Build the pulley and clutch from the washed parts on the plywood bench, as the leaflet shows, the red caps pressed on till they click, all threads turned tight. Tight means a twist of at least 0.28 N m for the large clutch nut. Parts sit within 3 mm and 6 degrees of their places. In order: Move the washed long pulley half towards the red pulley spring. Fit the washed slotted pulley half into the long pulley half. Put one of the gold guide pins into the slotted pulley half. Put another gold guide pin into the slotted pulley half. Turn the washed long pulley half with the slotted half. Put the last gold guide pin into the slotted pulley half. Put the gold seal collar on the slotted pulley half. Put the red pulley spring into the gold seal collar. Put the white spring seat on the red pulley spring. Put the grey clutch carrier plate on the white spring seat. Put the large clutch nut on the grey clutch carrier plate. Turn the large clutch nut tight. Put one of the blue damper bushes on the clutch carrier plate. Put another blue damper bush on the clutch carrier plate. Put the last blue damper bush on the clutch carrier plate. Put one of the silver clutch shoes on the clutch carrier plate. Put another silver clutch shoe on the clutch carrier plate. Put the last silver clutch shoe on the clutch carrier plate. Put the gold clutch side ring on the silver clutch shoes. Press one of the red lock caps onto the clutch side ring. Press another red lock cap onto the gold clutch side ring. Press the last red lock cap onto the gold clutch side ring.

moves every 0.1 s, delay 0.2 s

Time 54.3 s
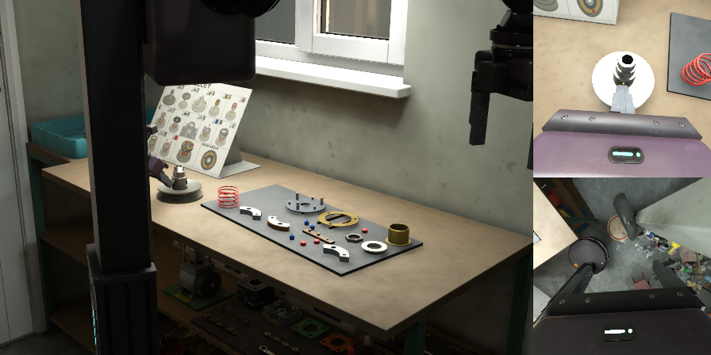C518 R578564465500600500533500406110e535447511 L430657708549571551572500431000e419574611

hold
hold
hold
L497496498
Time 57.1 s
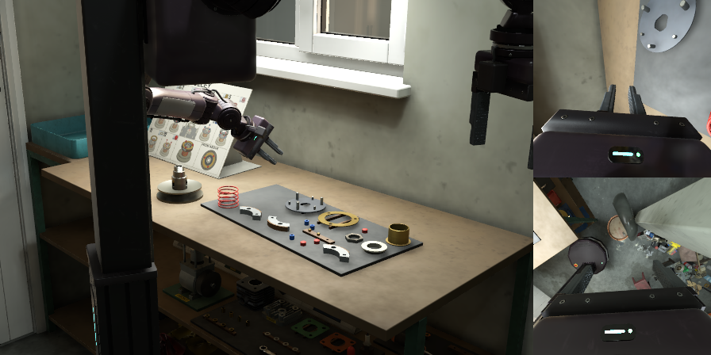C518 R578564465500600500533500406110e535447511 L511637703563566540438574476022e421575616

L533504459521527511500e496497507
L528506455521528511500e495496507
L523507452521528511500e494496507
L517508450521528511500e492495507
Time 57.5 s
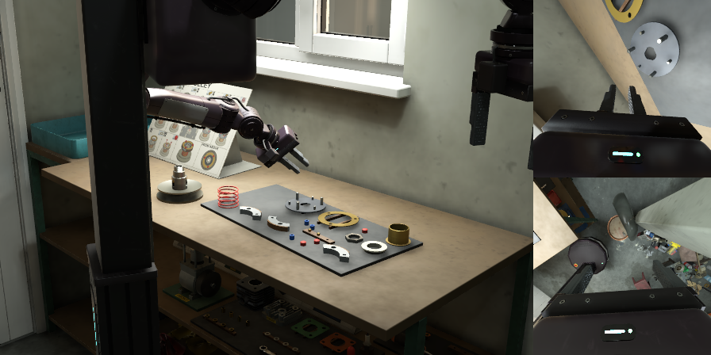C518 R578564465500600500533500406110e535447511 L527639685567566534426561528022e419574619

L511508448521528510500e491495507
L503510448521528510500e490493507
L498510448521528510500e490492507
L492511448520527510500
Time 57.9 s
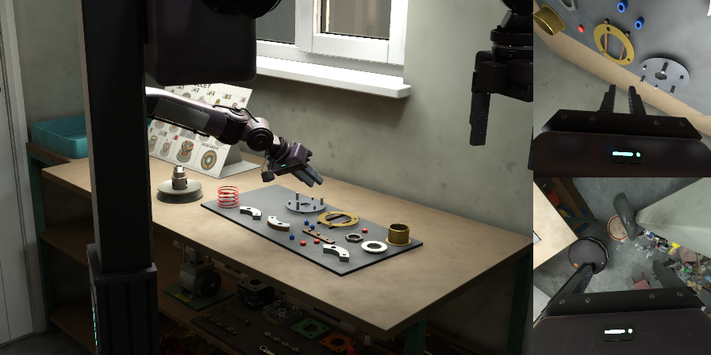C518 R578564464500600500533500406110e535447511 L532644662569567526440533573022e414571621

L489513452518525509500
L490516465513518506500e497496512
L493518478508512504500e503499515
L496516489504506502500e506501513
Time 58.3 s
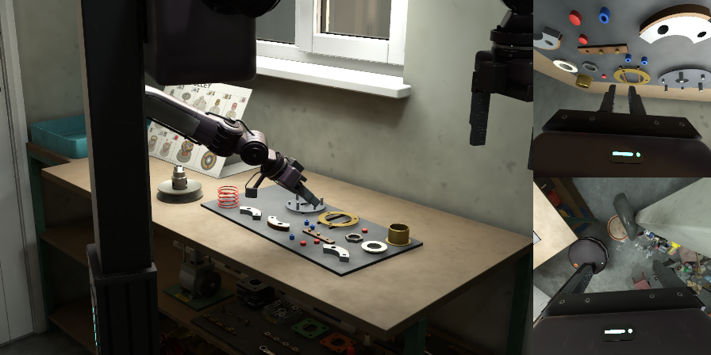C518 R578564464500600500533500406110e535447511 L528649642569570520468505595022e411568625

L498512496502502501500e506502510
L498508499e505501508
L499504500e504500507
L499502500
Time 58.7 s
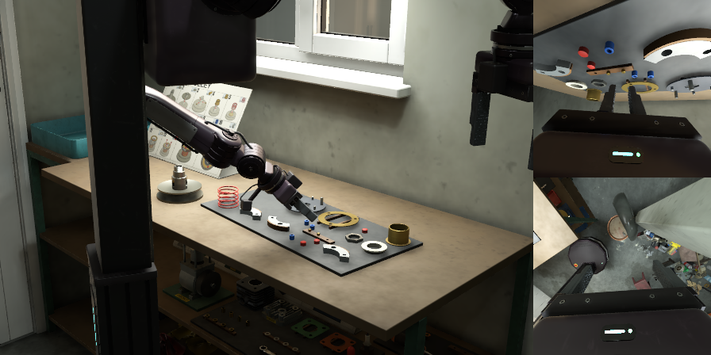C518 R578564465500600500533500406110e535447511 L527655639568571519474500596022e413568630

hold
hold
hold
L500508500500500500491
L500516500
